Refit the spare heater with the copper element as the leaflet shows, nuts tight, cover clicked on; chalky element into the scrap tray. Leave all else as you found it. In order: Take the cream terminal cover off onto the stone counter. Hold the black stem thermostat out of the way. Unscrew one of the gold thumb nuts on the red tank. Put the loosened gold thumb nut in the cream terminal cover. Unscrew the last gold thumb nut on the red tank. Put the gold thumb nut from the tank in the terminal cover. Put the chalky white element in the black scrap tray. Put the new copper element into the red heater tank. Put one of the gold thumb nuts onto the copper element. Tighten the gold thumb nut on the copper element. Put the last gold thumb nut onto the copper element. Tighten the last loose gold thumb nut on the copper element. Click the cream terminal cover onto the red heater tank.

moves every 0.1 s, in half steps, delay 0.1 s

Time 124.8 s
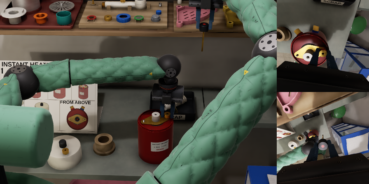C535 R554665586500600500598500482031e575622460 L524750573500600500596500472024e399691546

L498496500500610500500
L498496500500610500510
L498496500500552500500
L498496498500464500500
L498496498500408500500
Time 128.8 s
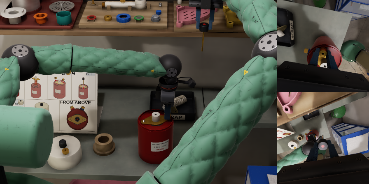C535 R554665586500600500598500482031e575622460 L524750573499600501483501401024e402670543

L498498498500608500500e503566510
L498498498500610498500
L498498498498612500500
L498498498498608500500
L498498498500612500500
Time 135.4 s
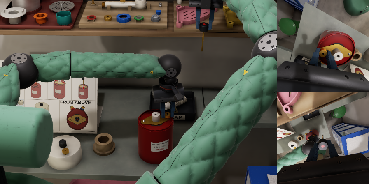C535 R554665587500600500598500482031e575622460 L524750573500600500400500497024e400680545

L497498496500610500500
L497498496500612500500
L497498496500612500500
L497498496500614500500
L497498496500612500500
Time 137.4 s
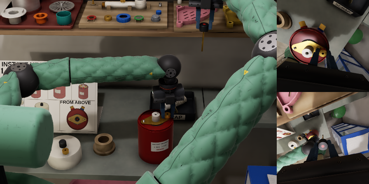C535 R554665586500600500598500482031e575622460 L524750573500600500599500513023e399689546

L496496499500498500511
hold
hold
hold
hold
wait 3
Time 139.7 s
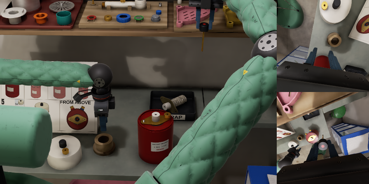C535 R554665587500600500598500482031e576622460 L462752561501600500495500600038e339684547

L383548475498428500500e403526472
L389548476498432500500
L400542479500438502500
L423532483500454502500
L452518489500472500500
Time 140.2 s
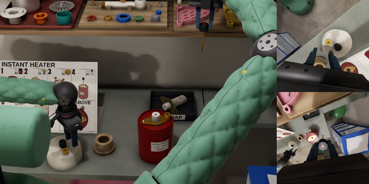C535 R554665586500600500598500482031e576622460 L432765555500600500438500578038e310690538

L475510494498484500500
L487504496498492500500
hold
hold
hold
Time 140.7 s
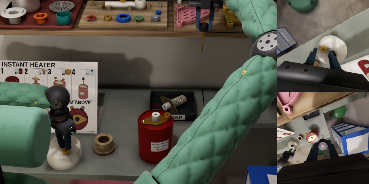C535 R554665587500600500598500482031e576622460 L427768554500600500429500571038e304692535

R497496496
hold
L500498498
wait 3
L498516500
L499532504
L498540502e511522506
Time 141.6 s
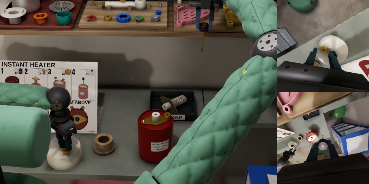C535 R554665586500600500598500482031e576622460 L428770554500600500430500571038e304693535

L498534500502500500500e513518506
L498518498e509512505
hold
L498498498
L497500496500500500462
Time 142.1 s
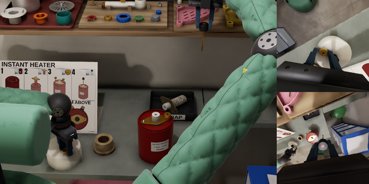C535 R554665586500600500598500482031e576621460 L428776555500600500430500571038e305695536

hold
hold
hold
hold
hold
L498474498500486500500
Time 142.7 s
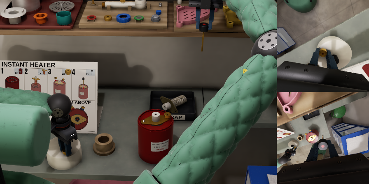C535 R554665586500600500598500482031e576621460 L428776554500600500430500571024e305695536

L502450500500470500500
L521436503500454500500
L545438505500444500500
L579440513500432500500e580478535
L608444516500422500500e609472542
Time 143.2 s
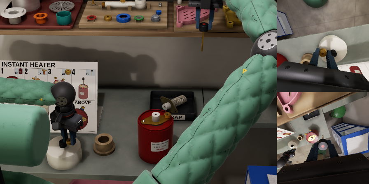C535 R554665586500600500598500482031e576621460 L434763556500600500408500540024e309691537

L620446518500418500500
L622444520502414500500
L622442518502414500500
L618444517502416500500
L616446519502416498500
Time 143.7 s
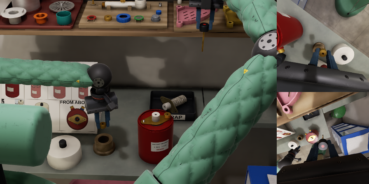C535 R554665587500600500598500482031e576621460 L467749561499600500407499464024e339683547

L618448519502416498500e627476509
L616460519502420498500e626478503
L608472518502426498500
L581492512500440498500
L548508507500454500500
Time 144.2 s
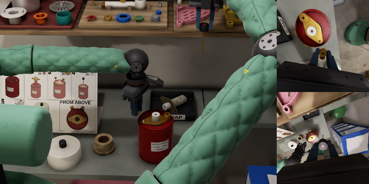C535 R554665586500600500598500482031e576621460 L498740567500600500455500411024e370675549

L515526504502464500500
L500536500502470498500
L495526497500484498500
hold
hold
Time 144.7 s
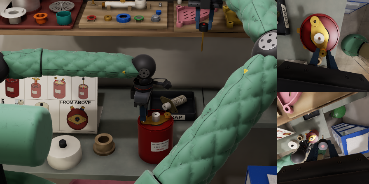C535 R554665587500600500598500482031e576621460 L502746568500600500479500402024e376678549

hold
hold
hold
hold
hold
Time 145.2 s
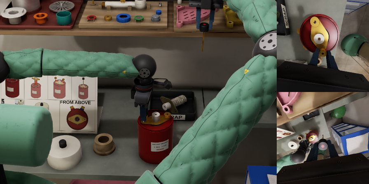C535 R554665586500600500598500482031e576621460 L502746567500600500478500402024e377678549

hold
L496502499
L496508499500498500500
L496510499
L496508501
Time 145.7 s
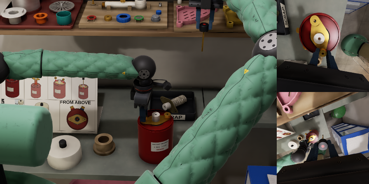C535 R554665586500600500598500482031e576621460 L501748568500600500479500402024e376678549

L498504498
hold
hold
hold
L498500498502546500500
L498500498502592500500
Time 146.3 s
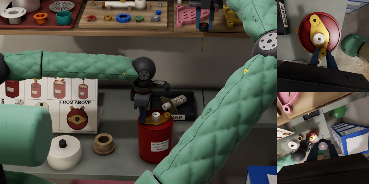C535 R554665586500600500598500482031e576621460 L501749568500600500476500403024e377679549

L498500498500608500500
L498500498500610500500
L498500498500612500500
L498500498500610500500
L498500498500608500500
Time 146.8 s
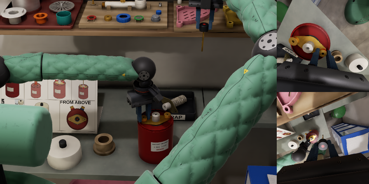C535 R554665586500600500598500482031e576621460 L501749568500600500405500468024e376683549

L498500498500610500500
L498500498500612500500
L498500498500610500500
L498500498500610500500e510516501
L498500498500612500500
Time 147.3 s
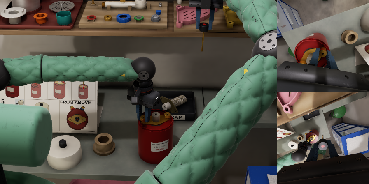C535 R554665586500600500598500482031e576621460 L501749568500600500424500564024e376686550

L498500498500608500500
L498500498500612500500
L496500499500612500500
L496500499500612500500
L496500499500610502500
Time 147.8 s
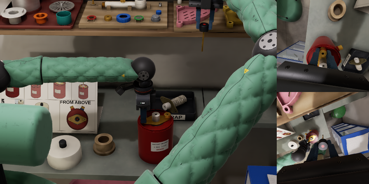C535 R554665586500600500598500482031e576621460 L501749568500600500515500599024e376687550

L498500498500608500500
L498500498500610500500
L496498499500610500500
L496498499500612500500e514508500
L496500499500612500500
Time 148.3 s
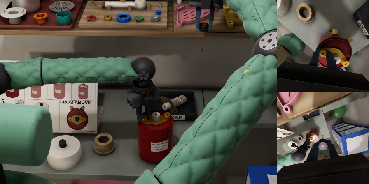C535 R554665586500600500598500482031e576621460 L501749568500600500592500539024e376690550

L498500498500608500500
L498500498500608500500
L498500498500608500500
L498500498500608500500
L498500498500608500500
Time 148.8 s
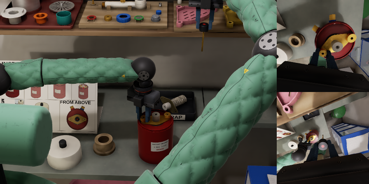C535 R554665586500600500598500482031e576621460 L501749568500600500581500442024e376690550

L498500498500608500500
L498500498500568500510
L496500499500484500500
L496500499502418500500
L496498499500392500500
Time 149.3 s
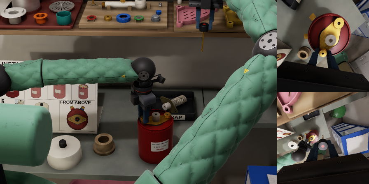C535 R554665586500600500598500482031e576621460 L501749568500600500551500414034e376691550

L498496498500390500500e510498499
L498496498500390500500
L499494496500392500500
L497496496502390500500
L498498498502392500500
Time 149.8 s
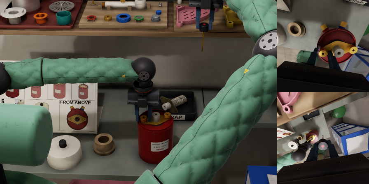C535 R554665586500600500598500482031e576621460 L501749568500600500600500498034e376689550

L498498498500390498500
L498496498500390498500
L498496498500388500500
L497496496500390500500
L497496496502390500500
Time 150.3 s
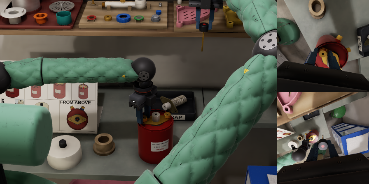C535 R554665587500600500598500482031e576621460 L501749568500600500553500585034e376689550

L498496498502390500500e510498499
L498496498500392498500
L498496498500390498500
L498498498500392500500
L500498498500390500500
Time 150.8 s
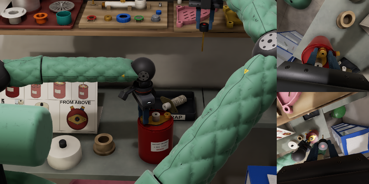C535 R554665586500600500598500482031e576621460 L501749568500600500455500590034e375687550

L500496498500392500500
L498496498500388500500
L498496498500390500500e512494498
L498496498502392500500
L498496498502390500500
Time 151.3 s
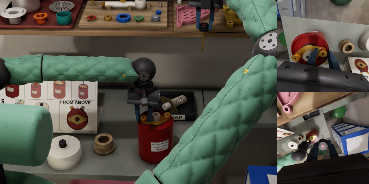C535 R554665586500600500598500482031e576621460 L502749568500600500400500510034e376685549

L498498498500390500500
L496496499500390498500
L498496498500400498466
L498496498500438500500
L498496498500476500500
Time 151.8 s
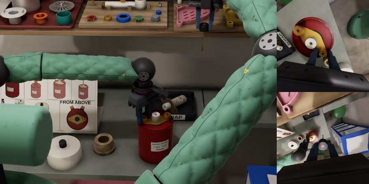C535 R554665586500600500598500482031e576621460 L501749568500600500435500424024e376682549

hold
hold
hold
L498496498500546500500
L498496498500590500500
L498496498500608500500
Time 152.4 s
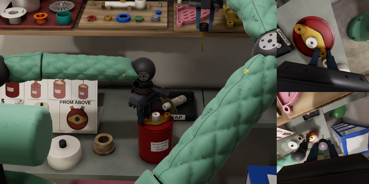C535 R554665586500600500598500482031e576621460 L501749568500600500429500430023e376682549

L498496498500610500500
L498496498500610500500
L498496498500608500500
L498496498500608500500
L498496498500610500500
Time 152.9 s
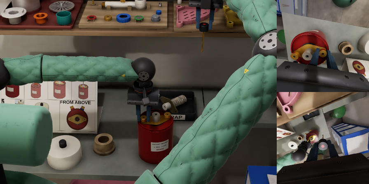C535 R554665586500600500598500482031e576621460 L501749568500600500403500523023e376685550

L498496498500610500500e514512500
L498496498500612500500
L498496498502610500500
L498496498502608500500
L498496498500608500500
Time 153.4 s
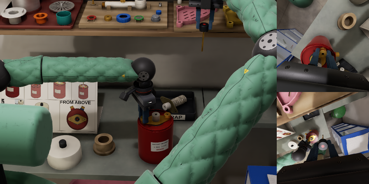C535 R554665586500600500598500482031e576621460 L501749568500600500469500595023e376687550

L498496498500610500500
L497496496500610500500
L498496498500608500500
L498496498500610500500
L496496499500608500500
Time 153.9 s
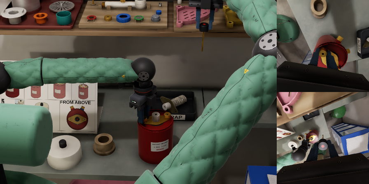C535 R554665587500600500598500482031e576621460 L501750568500600500565500576023e375689550

L496496499500610500500e514510500
L496496499500612500500
L496496499502610500500
L496496499502610500500
L498496498500610500500
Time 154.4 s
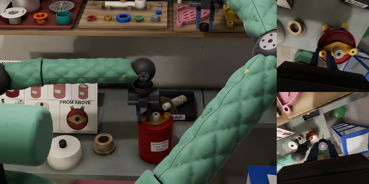C535 R554665586500600500598500482031e576621460 L501750568500600500599500485023e375690550

L498496498500608500500
L498496498500608500500
L496496499500610502511
L496496499500552500500
L496496499500466500500
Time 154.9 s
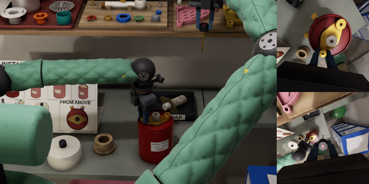C535 R554665586500600500598500482031e576621460 L501750568500600500539500408023e375692550

L498498498500408500500e512500498
Re491512524 L499498496500392500500
L498496498500388500500
L498494498500392500500
L497500496500392500500
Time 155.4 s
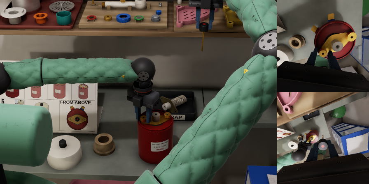C535 R554665587500600500598500482031e576621460 L501749568500600500589500455034e375689550

L498496498500390500500
L498496498500392500500
L498496498500392500500
L497496496502390500500
L497496496502390500500
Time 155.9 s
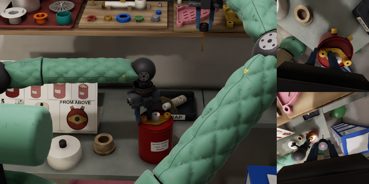C535 R554665587500600500598500482031e576621460 L501750568500600500586500551034e376689550

L498496498500390498500
L498498498500390498500
L498498498500390500500
L500496498500390500500
L498496498500390500500
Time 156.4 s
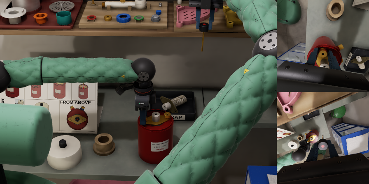C535 R554665586500600500598500482031e576621460 L501750568500600500501500600034e376687550

L498496498500390500500
L498496498502390500500
L498496498502390500500
L498496498500392500500
L498496498500390498500e510496499
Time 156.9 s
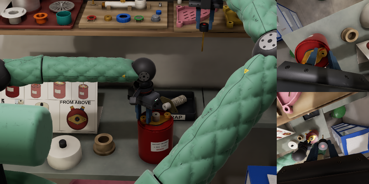C535 R554665586500600500598500482031e576621460 L501750568500600500415500553034e376686550

L498496498500388500500
L498496498500390500500
L498498498500390500500
L498498498500390500500
L498496498500406500466
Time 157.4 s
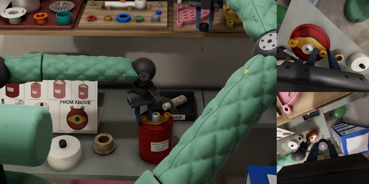C535 R554665586500600500598500482031e576621460 L501750568500600500411500455034e376683549

L498496498502444500500
hold
L498496498500498500500
hold
hold
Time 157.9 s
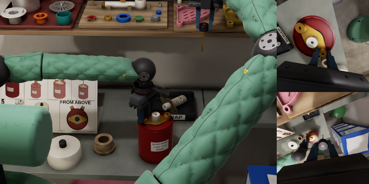C535 R554665586500600500598500482031e576621460 L501750568500600500439500421023e376682549

L498496498500546500500
L498496498500592500500
L498496498500608500500
L498496498500610500500
L498496498500610500500
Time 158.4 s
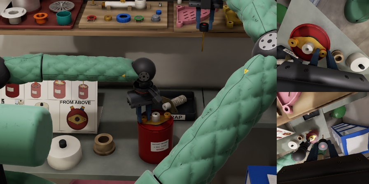C535 R554665586500600500598500482031e576621460 L501750568500600500404500472023e376683549

L498496498500610500500
L498496498500610500500
L498496498500608500500
L498496498500608500500
L497496496500608500500e512512500
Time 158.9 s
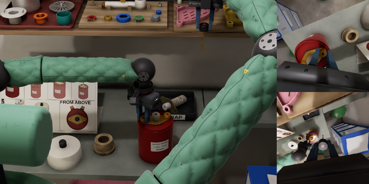C535 R554665586500600500598500482031e576621460 L501750568500600500427500568023e376687550

L497496496500608500500
L497496496500610502500
L497496496500610502500
L497496496500610500500
L497496496500610500500
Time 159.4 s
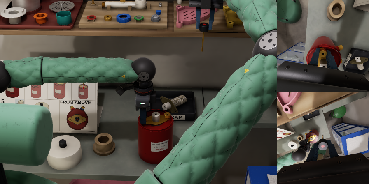C535 R554665587500600500598500482031e576621460 L501750568500600500519500598023e376688550

L497496496500610500500
L497496496500610500500
L497496496500610500500
L497496496500612500500
L496496499500608500500
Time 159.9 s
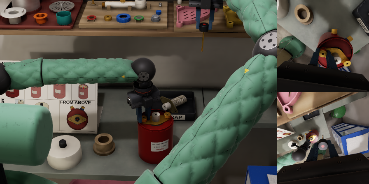C535 R554665586500600500598500482031e576621460 L501750568500600500594500534023e375690550

L496496499500608500500
L496496499500610500500e514510500
L498496498500608500500
L498496498500610500500
L498496498500610500500
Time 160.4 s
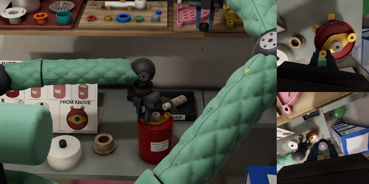C535 R554665586500600500598500482031e576621460 L501750568500600500579500438023e375691550

L498496498500606500511
L498496498500554500500
L496496499500466500500
L496496499500408500500
L498498498500392500500
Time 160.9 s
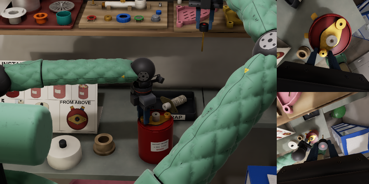C535 R554665586500600500598500482031e576621460 L501750568500600500555500416034e375692550

L499498496500390500500e512496498
L497496496500392500500
L498496498500392500500
L498496498500390500500
L497496496500392500500
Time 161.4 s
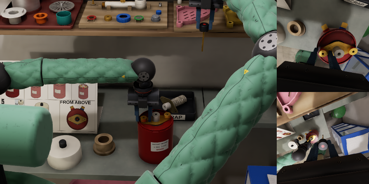C535 R554665586500600500598500482031e576621460 L501750568500600500600500503034e375689550

L498496498500390500500
L498496498500392500500
L498498498502390500500
L497498496502392500500
L497496496500390498500
